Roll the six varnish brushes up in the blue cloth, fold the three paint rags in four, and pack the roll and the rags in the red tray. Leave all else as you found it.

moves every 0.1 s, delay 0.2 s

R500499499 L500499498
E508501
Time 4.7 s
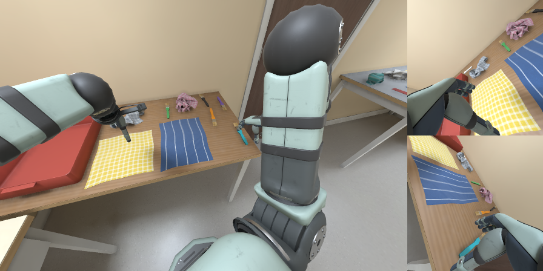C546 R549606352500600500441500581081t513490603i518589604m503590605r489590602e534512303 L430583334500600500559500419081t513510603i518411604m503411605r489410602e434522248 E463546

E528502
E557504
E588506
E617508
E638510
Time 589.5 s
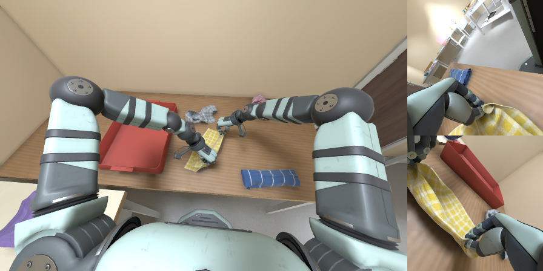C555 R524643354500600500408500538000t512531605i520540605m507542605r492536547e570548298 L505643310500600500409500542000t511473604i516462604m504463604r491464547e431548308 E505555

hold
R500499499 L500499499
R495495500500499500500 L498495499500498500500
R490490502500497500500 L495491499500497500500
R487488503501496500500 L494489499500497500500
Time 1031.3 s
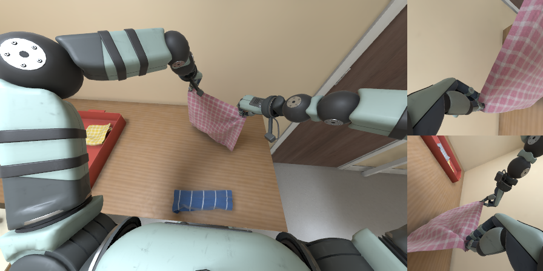C555 R536593339497591542419473552000t510531605i516540604m504541605r492536547e601523260 L487589371469593521445500417000t514463605i523459605m505461605r492464547e438526297 E505555

R491507485497500502500 L490507485
R491508485496500502500 L490508485
R491509486496500502500 L491509485
R491509486496500503500 L490510485
R491510486496500503500 L490511486
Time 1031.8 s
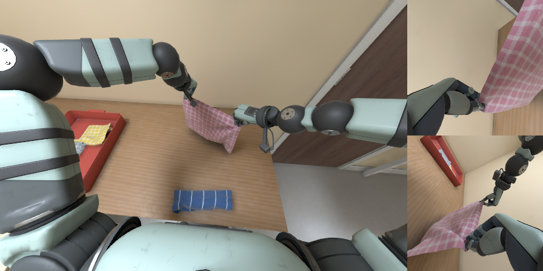C555 R531597331494592538420473553000t510531605i516540604m504541605r492536547e601523261 L482593364469593521445500417000t514463605i523459605m505461605r492464547e430526296 E505555

R491510487496500503500 L491511486
R492511487495500503500 L492511487
R493512487495500503500 L492512488
R493512488496500503500 L492514488
R493512489496500503500 L492514488
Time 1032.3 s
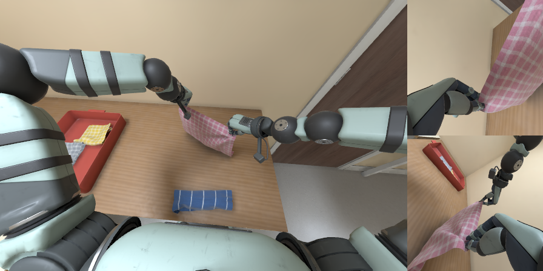C555 R527603324489595530421473556000t510531605i516539604m504541606r492536547e601525263 L477600356469593521445500417000t514463605i523459605m505461605r492464547e425527294 E505555

R493513489495500502500 L492513488
R493513489495500502500 L493513488
R493512489496500503500 L493513489
R494511490497500503500 L493513489e493509502
R495511490497500502500 L494512490
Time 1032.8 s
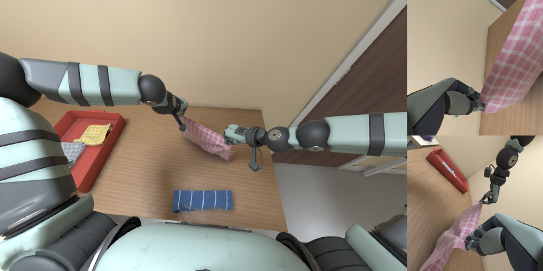C555 R523611318484596522423474558000t510531605i516539604m504541606r492536547e600527268 L473607350469593521445500417000t514463605i523459605m505461605r492464547e420529294 E505555

R494511490497500502500 L494512490
R494512491497500502500 L494512490
R495512492497500502500 L495512491
R496511492497500502500 L495512493
R497511493497500502500 L496512493
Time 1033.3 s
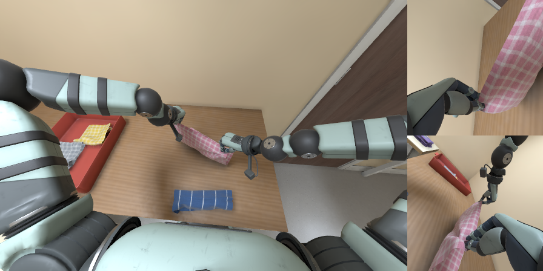C555 R519617313480597516424474560000t510531605i516539604m504541606r492536547e600532272 L470614345469593521445500417000t514463605i523459605m505461605r492464547e417532295 E505555

R497511494 L496511493
R497510494498500501500 L496511494
R497509494498500501500 L497510495
R498505497 L498505497
L499501498
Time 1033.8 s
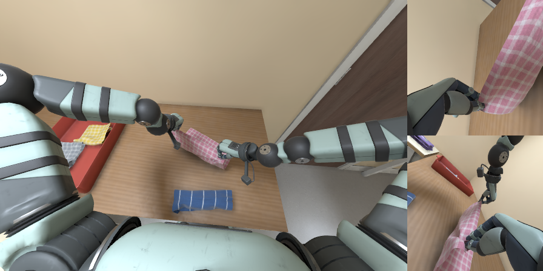C555 R517623310477597511425475561000t510531605i516539604m504541606r492536547e599537277 L468621342469593520445500417000t514463605i523459605m505461605r492464547e416535296 E505555

hold
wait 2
R500500499
L501499500
hold
hold
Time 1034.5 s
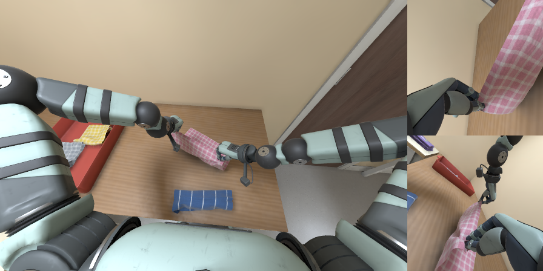C555 R517625309477597510425475561000t510531605i516539604m504541606r492536547e599538278 L467622341469593520445500417000t514463605i523459605m505461605r492464547e416536296 E505555

hold
R496501494497499500500 L496501494
R492502490494497499500 L493503489499500501500
R492502491493497498500 L493503489498499502500
R495502495493497498500 L495503494497499502500
R500501501496498498500 L500502501496500503500
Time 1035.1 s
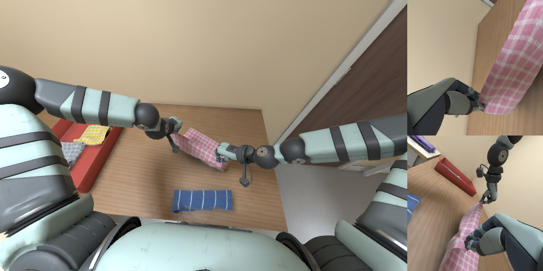C555 R515625307477597506424478561000t510531605i516539604m504541606r492536547e597537279 L466623339468593520445499417000t514463605i523459605m505461605r492464547e415536296 E505555

R504500507499499497500 L504501508495500504500
R506501511501499496500 L508501512494500504500
R507502512501500496500 L509502513494500503500
R508502512500500496500 L508502513495500503500e514506510
R508503512500500496500 L508503513496500503500
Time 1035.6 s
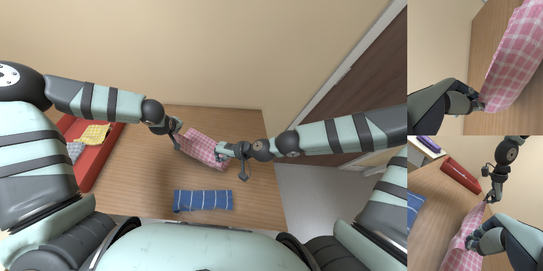C555 R515626309482598499421486559000t510531605i516539604m504541606r492536547e593534280 L466625341462592512446488417000t514463605i523459605m505461605r492464547e420535298 E505555

R507505512500500496500 L508505512496500503500
R507506512500500496500 L507505512496500503500
R507507512500499496500 L507507512496500502500
R507508511500499497500 L507508512496500502500
R506509510500500497500e499508506 L507510512497500503500
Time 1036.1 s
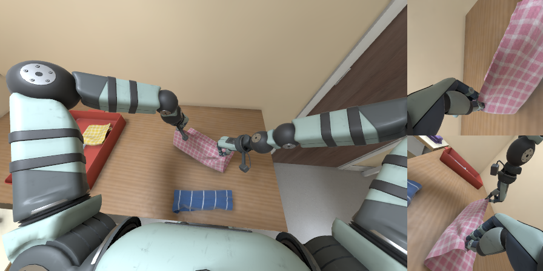C555 R520629316489599499420492559000t510531605i516539604m504541606r492536547e591533282 L471627348457590503447478418000t514463605i523459605m505461605r492464547e428538303 E505555

R506510510500500497500 L507510511497500502500
R506511509500500497500 L507511509497500502500
R506512508500500497500 L506511509497500502500
R505512508500500496500 L505512508497500502500
R504512508500500496500 L505513508497500502500
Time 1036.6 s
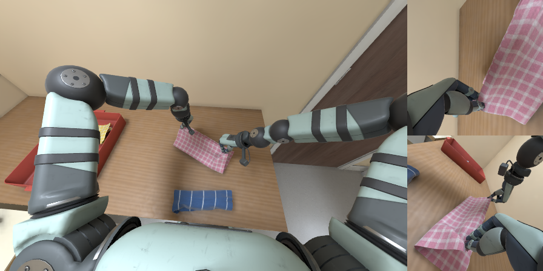C555 R524635322495600499419497559000t510531605i516540604m504541606r492536547e589536285 L475633355453588497448470420000t514463605i523459605m505461605r492464547e437542307 E505555

R504513506500500497500 L504513507497500502500
R504513506500500497500 L504513506497500502500
R504513506499500497500 L504513506498501502500
R504513505498500497500 L503513506498501502500
R503512504499500497500 L503512505498500501500
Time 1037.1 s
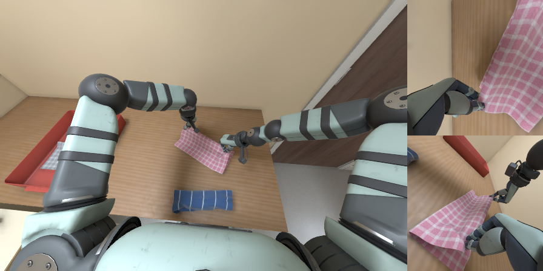C555 R526642327501600498419502559000t510531605i516540605m504541606r492536547e586540289 L478640359450586491450463422000t514463605i523459605m505461605r492464547e446549310 E505555

R502512503499500497500 L503511504498500501500
R502511503499500498500 L502511503
R501511503499500499500 L501510502499500501500
R499510503 L500509501
R498509502 L500508501
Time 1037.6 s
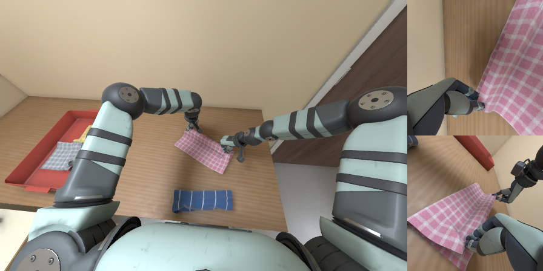C555 R528649329506600495419508559000t510531605i516540605m504541606r492536547e582544292 L480647362448584488450459424000t514463605i523459605m505461605r492464547e452555311 E505555

R498505501
hold
hold
hold
R500499499
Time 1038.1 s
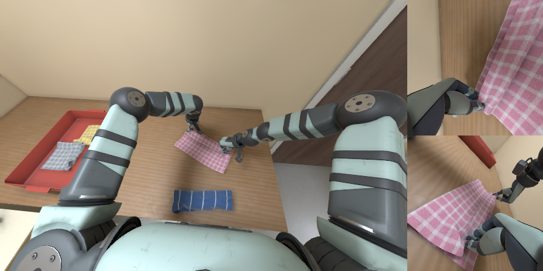C555 R528653331507600495419508558000t510531605i516540605m504541606r492536547e581547294 L480651363447584488451458424000t514463605i523459605m505461605r492464547e454558312 E505555

hold
R501500500
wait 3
R499499498 L499500498
R499499497 L498501497
R499500497 L498501497
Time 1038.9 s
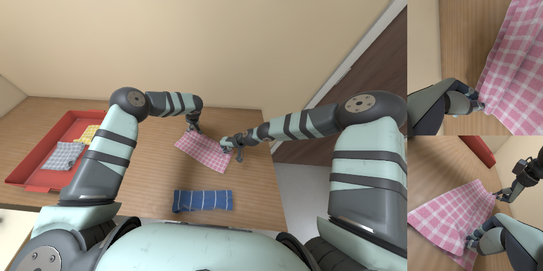C555 R528653331507600495419508558000t510531605i516540605m504541606r492536547e581547294 L480651363447584488450458424000t514463605i523459605m505461605r492464547e454558312 E505555

R499500497 L498501497
hold
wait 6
Rt505520492i500491496m501493495r500500501 Lt501482492i495508496m500507495
Rt504506497i503501500m501504499r500499504 Lt500497498i497498500m501495499r500501503
Rt503490500i503518502m501516500r500498506 Lt499515500i498485501m500482500r500502506
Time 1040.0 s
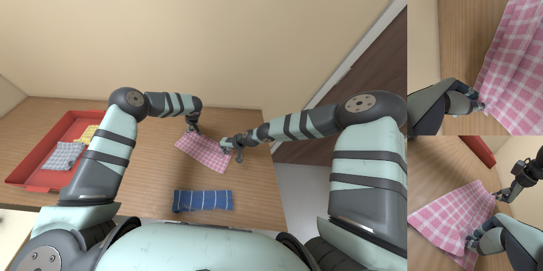C555 R528653330507600495419508558000t510531605i516540605m504541606r492536547e581547294 L479651362447584488450458424000t514463605i523459605m505461605r492464547e453558312 E505555

Rt502485500i502519501m500519500r500499505 Lt498522500i498481500m500479500r500501505
Rt501483500i501520499m500518500r500499505 Lt498524500i498482499m499479501r500500505
Rt500491500m500509500 Lt499513499i498490499m499490500r500500503
R499499499i500505500m500503500 Lt500504500i499497500m500497500
Rr500500501 Lm500501500
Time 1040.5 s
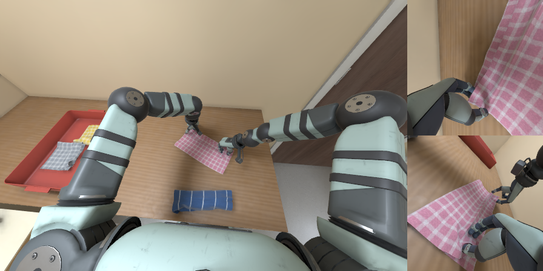C555 R528653330507600495419508558027t513519605i520557606m506560605r492534553e581547294 L479651362447584488450458424027t513480605i521440606m506440605r492466553e453558312 E505555

hold
R501500498
R502500497
R503499497
R503499498
R502499497 L500499500
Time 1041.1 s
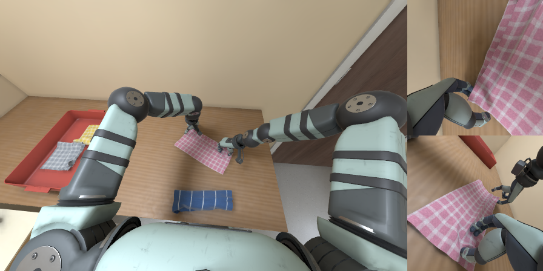C555 R528654329507600495419508558035t513516605i520563606m505563605r492534555e581547294 L479651362447584488450458424034t512484605i520437606m505437605r492466555e453558312 E505555

R502499497
R502500498 L500499500
R502500498 L500499500
R502499497 L501499501
R501499497 L501499501
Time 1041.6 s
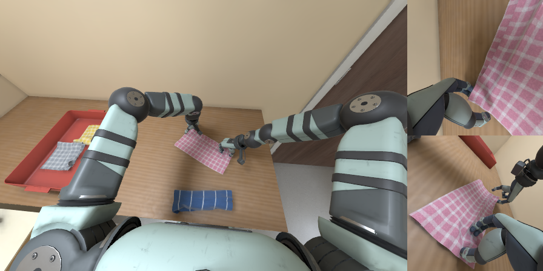C555 R530653329507600495419508559035t513516605i520563606m505563605r492534555e582547293 L480651362447584488450458424034t512484605i520437606m505437605r492466555e454558312 E505555

R501500498 L501498501
R501499498 L501497501
R501496498 L501496503
R500493499 L502494505
R500490499 L503491505
